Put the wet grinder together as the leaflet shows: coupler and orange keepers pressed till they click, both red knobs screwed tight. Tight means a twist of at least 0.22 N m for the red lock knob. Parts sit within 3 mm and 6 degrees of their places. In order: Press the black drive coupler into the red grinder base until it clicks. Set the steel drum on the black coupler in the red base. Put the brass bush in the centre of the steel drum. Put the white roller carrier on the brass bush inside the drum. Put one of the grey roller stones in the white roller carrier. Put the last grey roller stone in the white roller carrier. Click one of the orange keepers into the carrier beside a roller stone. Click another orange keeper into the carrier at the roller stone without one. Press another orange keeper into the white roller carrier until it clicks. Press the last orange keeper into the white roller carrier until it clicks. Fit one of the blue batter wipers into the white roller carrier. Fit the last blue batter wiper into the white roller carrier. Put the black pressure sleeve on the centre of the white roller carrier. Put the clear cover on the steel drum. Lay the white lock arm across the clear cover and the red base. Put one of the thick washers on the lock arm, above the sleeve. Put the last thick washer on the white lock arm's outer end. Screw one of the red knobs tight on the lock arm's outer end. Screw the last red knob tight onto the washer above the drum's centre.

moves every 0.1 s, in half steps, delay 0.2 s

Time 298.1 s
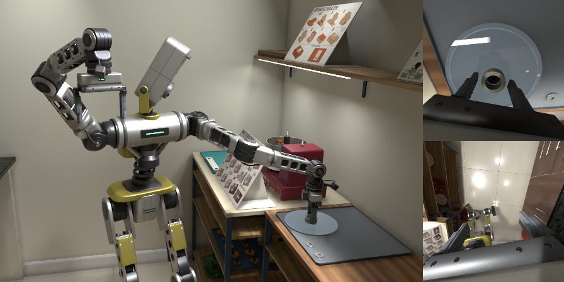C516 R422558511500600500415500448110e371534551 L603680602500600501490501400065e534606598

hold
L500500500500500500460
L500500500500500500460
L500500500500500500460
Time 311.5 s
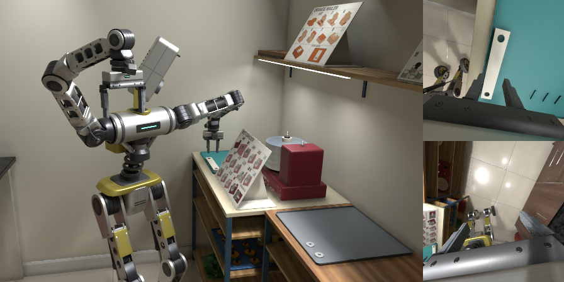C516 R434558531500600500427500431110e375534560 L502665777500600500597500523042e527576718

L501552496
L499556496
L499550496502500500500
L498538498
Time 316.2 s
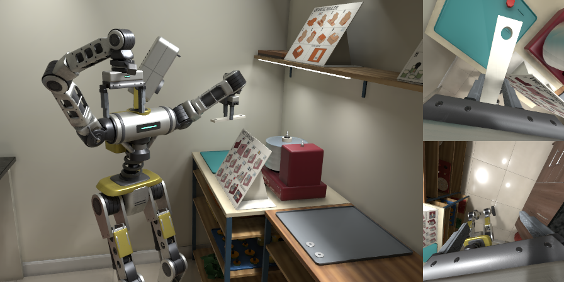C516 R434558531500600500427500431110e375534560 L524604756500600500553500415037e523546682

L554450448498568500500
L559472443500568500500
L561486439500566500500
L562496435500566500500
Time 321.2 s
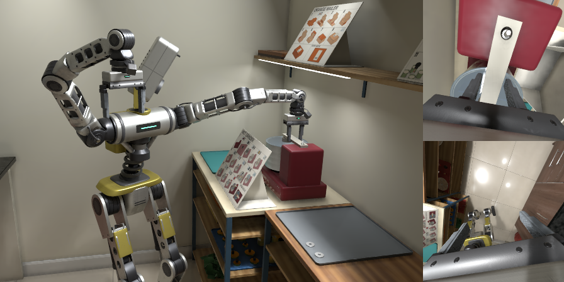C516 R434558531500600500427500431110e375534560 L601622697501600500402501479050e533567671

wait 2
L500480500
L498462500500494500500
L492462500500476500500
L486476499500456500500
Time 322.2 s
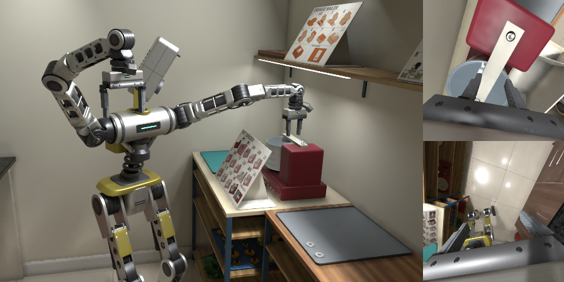C516 R434558531500600500427500431110e375534560 L598615696501600500415501447050e531562667

L480492498500432502500
L478494498500432500500
L476494497500432500500
L476492497500432500500
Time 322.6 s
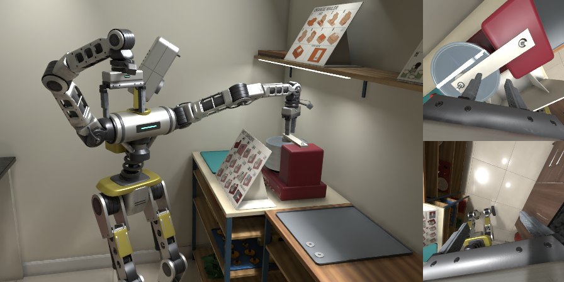C516 R434558531500600500427500431110e375534560 L594613696500600500452500412050e529561662

L476494497500432502500
L478494498500434502500
L480496498500442500500
L482496498500452500500
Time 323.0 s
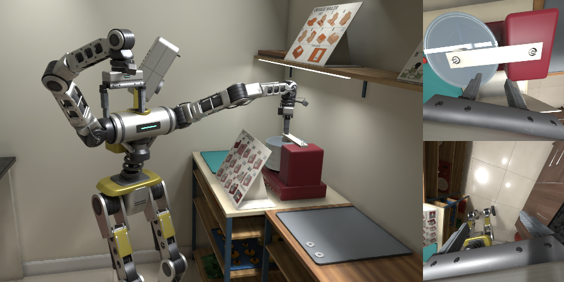C516 R434558531500600500427500431110e375534560 L589612695500600500501500400050e527560657

L486498499500464500500
L492498500500474502500
L494500499500484502500
L496500499500490500500
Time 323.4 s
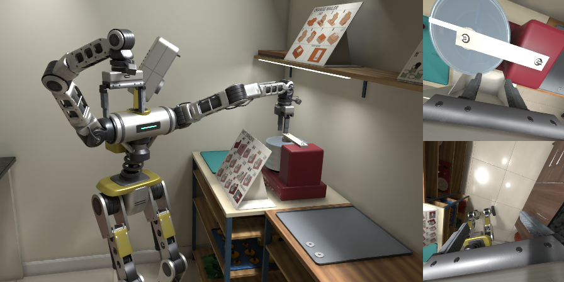C516 R433558531500600500427500431110e375534560 L585611695500600500533500406050e526561654

hold
hold
hold
B501500499
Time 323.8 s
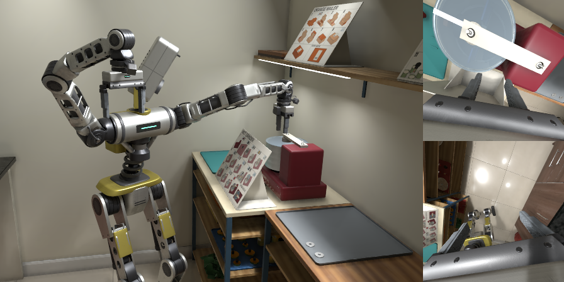C516 R434558531500600500427500431110e375534560 L584611695500600500539500408050e525561654

B505500493
B512500480
L503500496 B521499466
R499502496 L503500492 B529499453
B536498442
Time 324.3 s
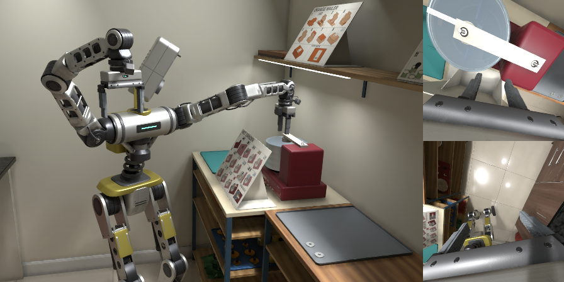C516 R431558529500600500425500434110e373534558 L588611686500600500535500406050e529561644

L500500496 B540498433
B544497428
B546497425
L500500498 B546497425
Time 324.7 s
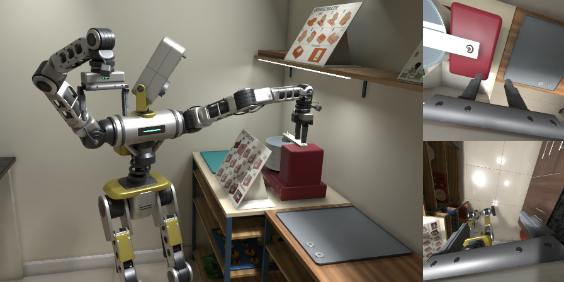C516 R418558515500600500414500448110e366534555 L601611642500600500518500402050e535561610

B543497428
B539497434
L498498502 B534498443
L499498504500500500500 B528499454
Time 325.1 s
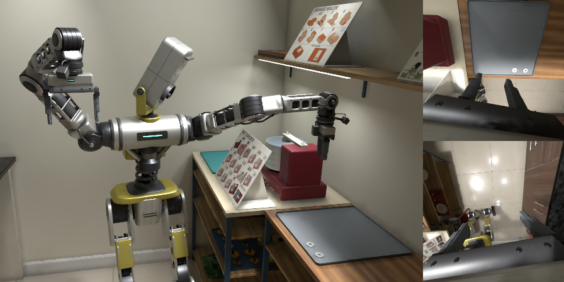C516 R400558502500600500405500468110e357534553 L606611586500600500496500400050e535561570

B520499467
B512499480
R501498502
L502500506
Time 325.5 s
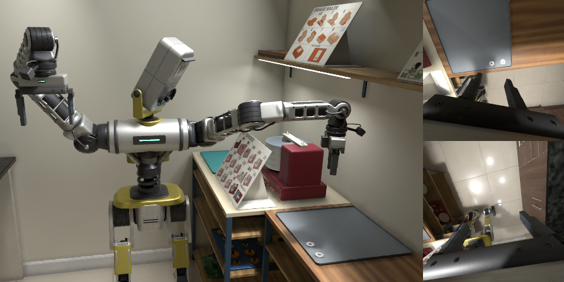C516 R388559497500600500402500480110e353534552 L603611554500600501484501401050e531561551

hold
L501500502
hold
hold
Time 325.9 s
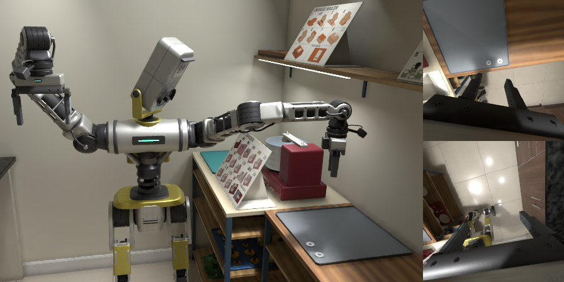C516 R388558497500600500402500481110e353534552 L603611554500600500483500401050e531561551

hold
L499520496500500500497
L495544491
L491572486
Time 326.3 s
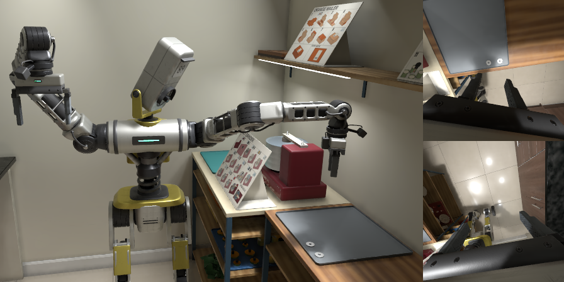C516 R388558497500600500402500481110e353534552 L603611554500600500483500401050e531561550

L490590485
L488608481
L488618479
L488622479
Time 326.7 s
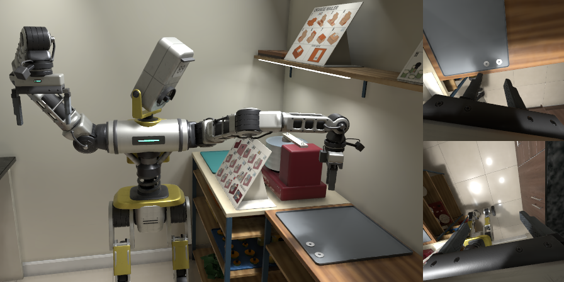C516 R388558497500600500402500481110e353534552 L601627551500600500483500401047e529570545

L488618479
L489604483
L490586485
L493564488
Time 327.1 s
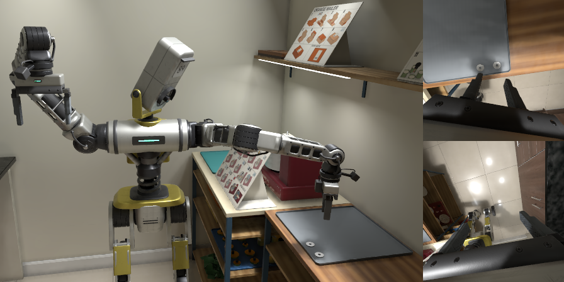C516 R388558497500600500402500481110e353534552 L599653546500600500483500401047e529582542

L495546491
L496530495
L499518496
L499508498
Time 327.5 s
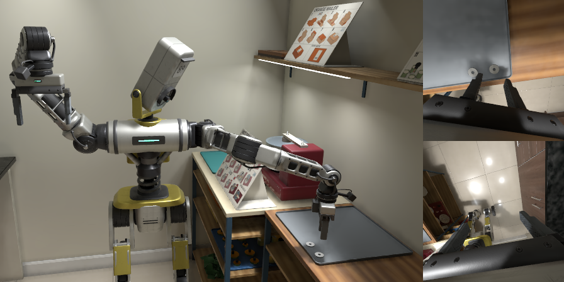C516 R388558497500600500402500481110e353534552 L597666544500600500483500401047e529588541

hold
hold
hold
hold
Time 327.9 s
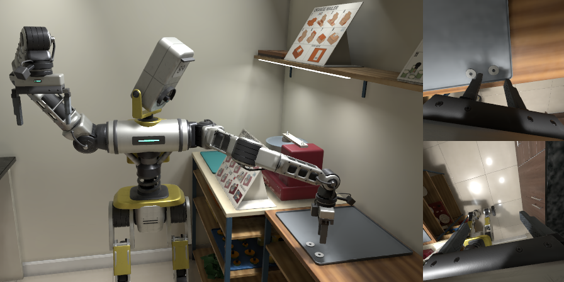C516 R388558497500600500402500481110e353534552 L597667544500600500483500401047e529589541

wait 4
L499500503
hold
L500500500
hold
hold
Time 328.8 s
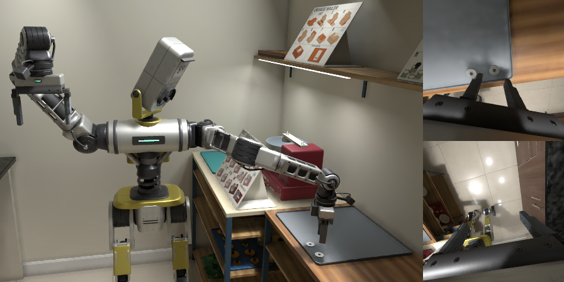C516 R388558497500600500402500481110e353534552 L597667544500600500483500401047e529589541

hold
L500518500
L499538498
L499554498
